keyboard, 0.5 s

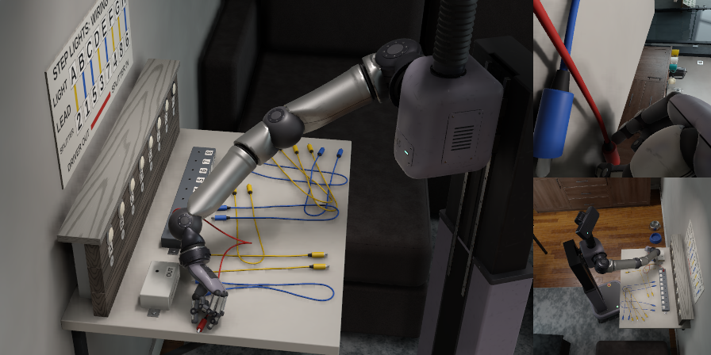R -108 1203 1234, -27 79 -56, 87 -5 -48, 12, tips 10 22 104, 12 55 105, 5 37 62, -9 34 55. Base. Camera 1213, 1 57 82, 100 -2 0

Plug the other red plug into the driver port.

> x12 thumb 0 5 0 index 1 -8 0
